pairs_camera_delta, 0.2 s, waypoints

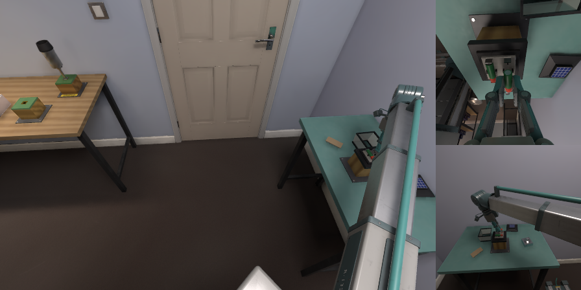R 684 15 861, 3 85 52, 100 -6 4, 12. Base. Camera 834, 0 -62 -78

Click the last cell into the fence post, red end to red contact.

position x=+0 y=+7 z=+13 rotation rx=+1.0 ry=+0.0 rz=+0.0 grip=-12 | base forward=+0 left=+0 turn_left=+0.0
